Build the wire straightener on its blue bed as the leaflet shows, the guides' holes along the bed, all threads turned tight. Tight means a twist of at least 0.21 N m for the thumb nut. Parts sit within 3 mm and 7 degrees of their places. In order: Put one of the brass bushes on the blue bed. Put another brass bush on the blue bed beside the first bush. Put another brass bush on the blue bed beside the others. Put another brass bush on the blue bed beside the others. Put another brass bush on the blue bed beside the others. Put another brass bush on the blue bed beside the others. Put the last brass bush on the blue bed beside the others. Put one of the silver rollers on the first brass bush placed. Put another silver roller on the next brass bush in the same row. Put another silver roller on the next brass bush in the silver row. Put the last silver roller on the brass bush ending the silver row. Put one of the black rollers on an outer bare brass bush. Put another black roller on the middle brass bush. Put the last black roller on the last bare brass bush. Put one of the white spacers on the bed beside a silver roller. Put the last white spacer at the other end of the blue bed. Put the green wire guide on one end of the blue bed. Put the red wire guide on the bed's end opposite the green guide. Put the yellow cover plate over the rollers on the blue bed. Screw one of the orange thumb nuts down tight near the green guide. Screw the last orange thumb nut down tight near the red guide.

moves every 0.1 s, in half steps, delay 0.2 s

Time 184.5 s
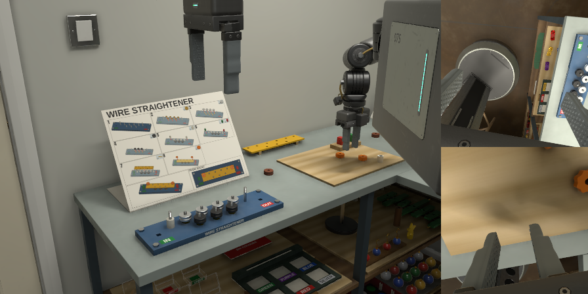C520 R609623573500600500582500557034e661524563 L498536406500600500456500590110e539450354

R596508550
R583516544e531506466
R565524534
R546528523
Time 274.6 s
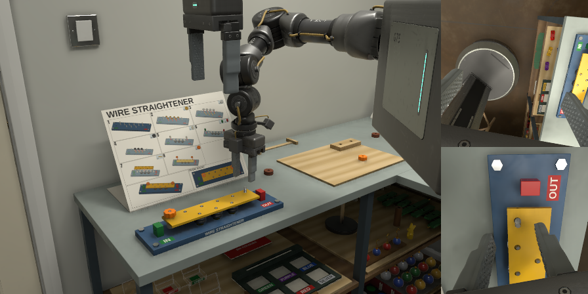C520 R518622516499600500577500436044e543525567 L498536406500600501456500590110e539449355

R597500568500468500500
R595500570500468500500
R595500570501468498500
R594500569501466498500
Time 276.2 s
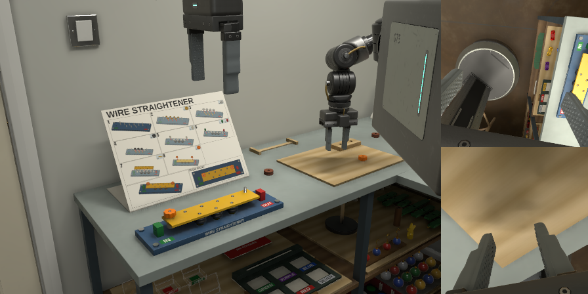C520 R596622572500600500597500524044e652524571 L498536406500600501456500590110e539449354

R586508562501472498500
R574518555500480500500e532502475
R558526543500488500500
R541526529
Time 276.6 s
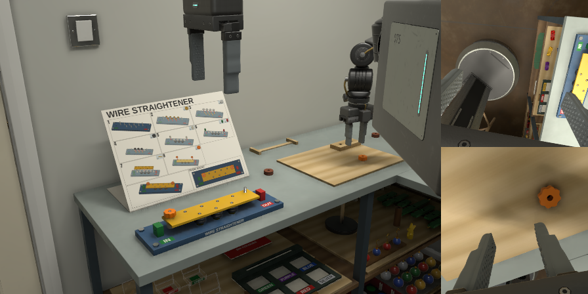C520 R614624585500600500590500544044e661522563 L498536406500600501456500590110e539449354

R524520518
hold
hold
hold
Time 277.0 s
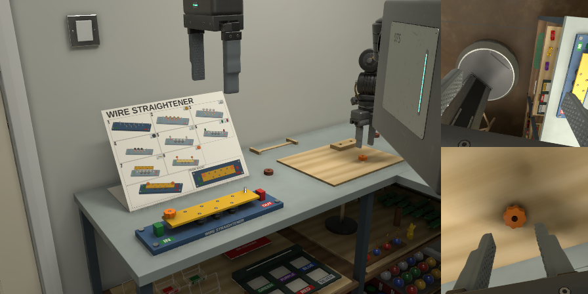C520 R622628591500600499588500547044e663523562 L498536406500600500456500590110e539449354

hold
R500510500
R499524502502498501500
R499538502
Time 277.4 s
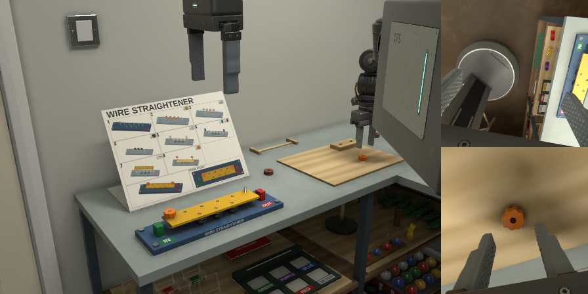C520 R622628591500600500589500547044e663524562 L498536406500600500456500590110e539449354

R499546502
R497542500
R498532499e492524506
R501520498e500518500
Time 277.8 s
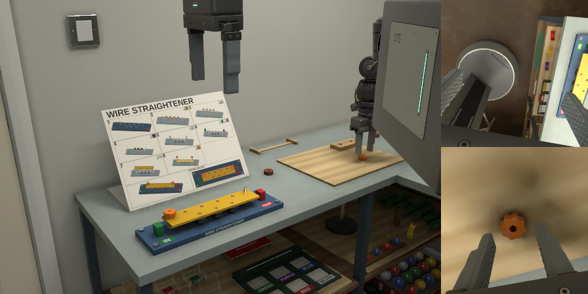C520 R622636591500600500588500547044e661529564 L498536406500600500456500590110e539449354

R500512500e501510498
Re500506500
R500500500
hold
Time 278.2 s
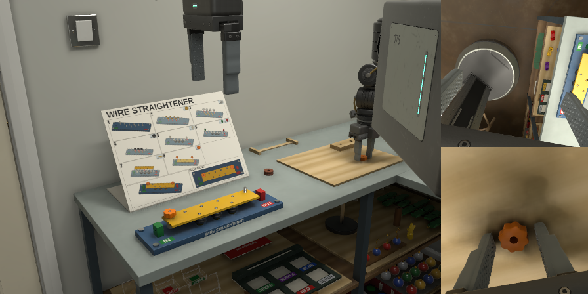C520 R622640591500600500588500547044e661531564 L498536406500600500456500590110e539449354

hold
R500500500500500500473
hold
hold
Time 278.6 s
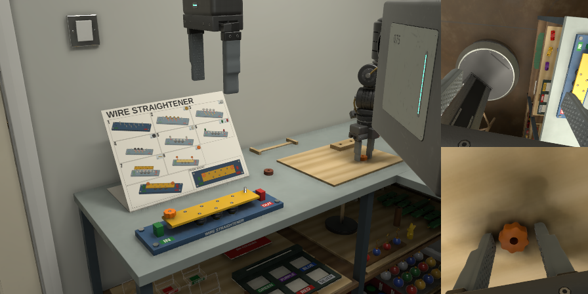C520 R622640591500600500588500547044e661531564 L498536406500600500456500590110e539450355

hold
hold
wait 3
R500484500
R500464500
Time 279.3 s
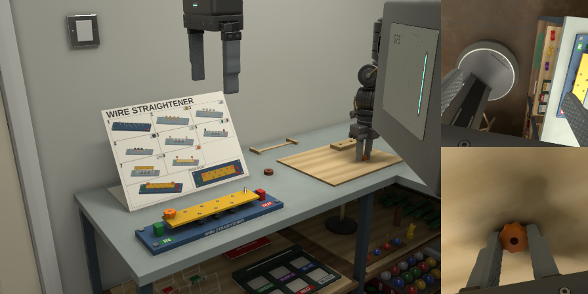C520 R622640591500600500588500547027e661531564 L498536406500600500456500590110e539450355

R501440498
R498428496498498499500e511454491
R483432489498486499500e504460495
R464452480500472500500
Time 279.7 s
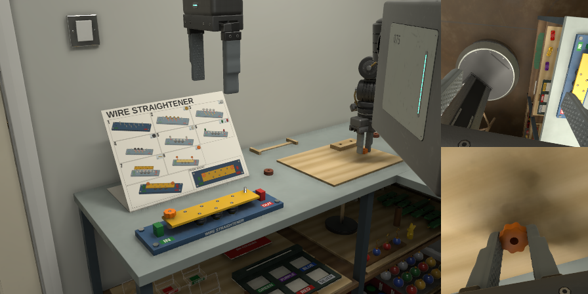C520 R622630591500600500588500548027e662524563 L498536406500600500456500590110e539449355

R438472468500452500500
R420486459500436500500
R408494451500424500500e444500542
R403498447499422502500e437510544
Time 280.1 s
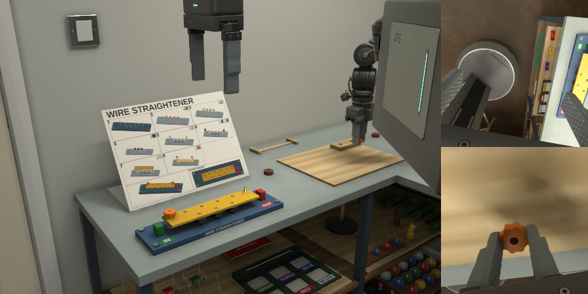C520 R611623585500600500569500572027e658519566 L498536406500600500456500590110e539449354

R402500446499420502500e427514546
R406502444500422500500e416518547
R406500444500420500500
R406498444500420500500
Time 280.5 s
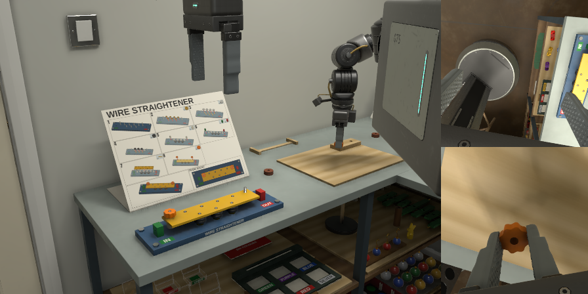C520 R591623574500600500520500598027e643522575 L498536406500600500456500590110e539450355

R407500443500420500500
R410500442500422500500
R411500441498420499500
R413498439498420499500
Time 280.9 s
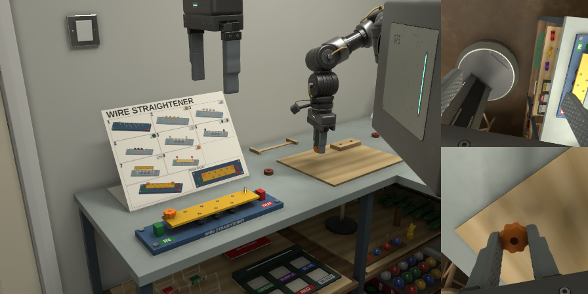C520 R572623563500600500464500593027e622526584 L498536406500600500456500590110e539450355

R415500439500422500500
R418500439500422500500
R419500434500420500500e376520495
R423498433499422502500
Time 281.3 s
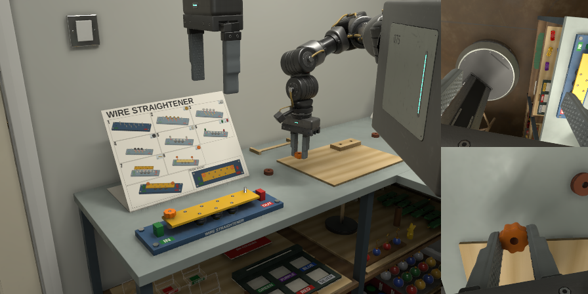C520 R555623550500600500420500560027e597532586 L498536406500600500456500590110e539450355

R426498432499422502500
R429500429500420500500e383506472
R429500429500420500500e378488462
R429498429500422500500e378472452
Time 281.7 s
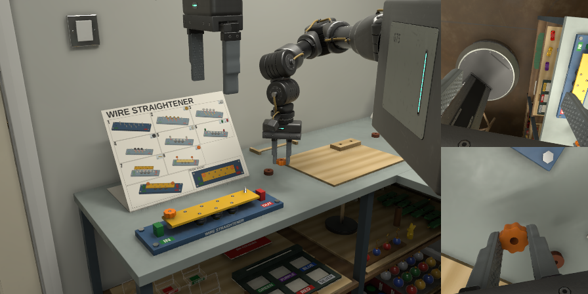C520 R539623536500600500400500507027e573534582 L498536406500600500456500590110e539449355

R430498431500422500500e391474450
R432500432500424500500
R436504433499438502500
R442504441499458502500
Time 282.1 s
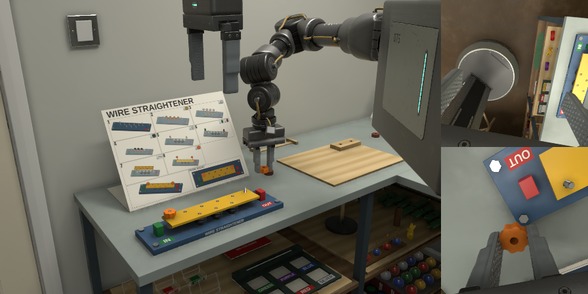C520 R525623522501600500412501453027e550530572 L498536406500600500456500590110e539449355

R455506454499476502500e442492454
R467504467e453482463
R483502483
R495500493500500500500
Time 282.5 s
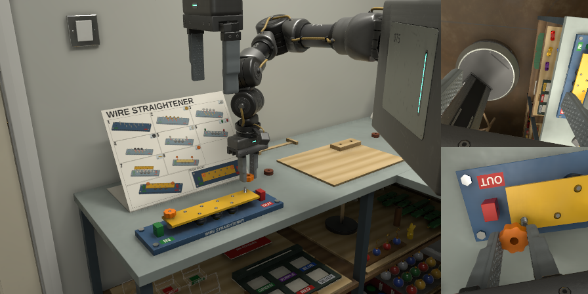C520 R515624513500600500423500436027e537529562 L498536406500600500456500590110e539449355

hold
hold
hold
R500508500
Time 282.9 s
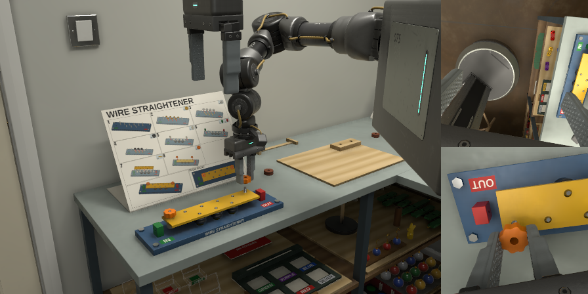C520 R514624512500600500423500436027e536528561 L498536406500600500456500590110e539449354

R499516502
R499522502
R499522502
R500522500
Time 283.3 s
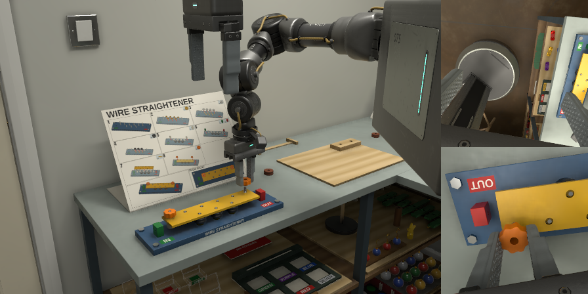C520 R514627512500600500423500436027e536530561 L498536406500600500456500590110e539449354

R501522498
hold
R502504501
hold
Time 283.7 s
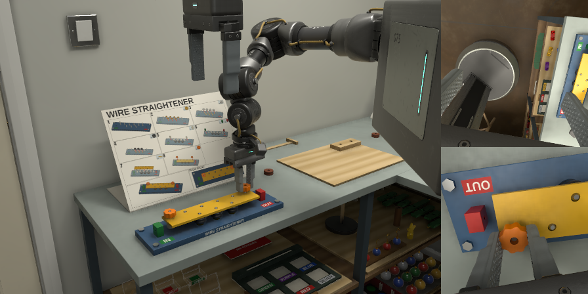C520 R514630512500600500423500436028e536532561 L498536406500600500456500590110e539449354

hold
R502504501500528500500
R502504501500560500500
R502504501500590500500
R502504501500608500500e502504501
